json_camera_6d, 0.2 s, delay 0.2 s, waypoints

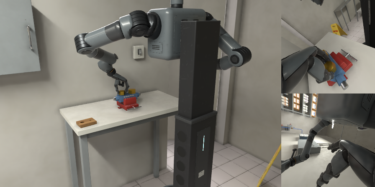R 150 -264 1512, -94 4 35, -33 -44 -84, 96, tips 17 -13 122, 29 106 123, 6 107 125, -18 107 121. L -130 -14 1603, 1 96 29, -93 12 -34, 31, tips 17 -23 123, 26 -72 125, 6 -70 124, -14 -42 57. Base. Camera 1420, -1 -96 -29
{"right": {"position": [0.150, -0.264, 1.512], "rotation": [-0.122, 0.898, -0.422, -0.328, -0.438, -0.837], "gripper": 0.096, "thumb": [0.017, -0.013, 0.122], "index": [0.029, 0.106, 0.123], "middle": [0.006, 0.107, 0.125], "ring": [-0.018, 0.107, 0.121]}, "left": {"position": [-0.130, -0.014, 1.603], "rotation": [0.359, 0.271, -0.893, -0.933, 0.117, -0.339], "gripper": 0.031, "thumb": [0.017, -0.023, 0.123], "index": [0.026, -0.072, 0.125], "middle": [0.006, -0.070, 0.124], "ring": [-0.014, -0.042, 0.057]}, "base": [0.000, 0.000, 0.000]}

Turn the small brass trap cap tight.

{"right": {"position": [0.150, -0.264, 1.512], "rotation": [-0.122, 0.899, -0.421, -0.326, -0.437, -0.838], "gripper": 0.096, "thumb": [0.017, -0.013, 0.122], "index": [0.029, 0.106, 0.124], "middle": [0.006, 0.107, 0.125], "ring": [-0.018, 0.107, 0.121]}, "left": {"position": [-0.130, -0.015, 1.605], "rotation": [-0.498, 0.268, -0.825, -0.867, -0.125, 0.482], "gripper": 0.016, "thumb": [0.018, -0.045, 0.117], "index": [0.025, -0.059, 0.122], "middle": [0.006, -0.058, 0.120], "ring": [-0.013, -0.042, 0.056]}, "base": [0.000, 0.000, 0.001]}
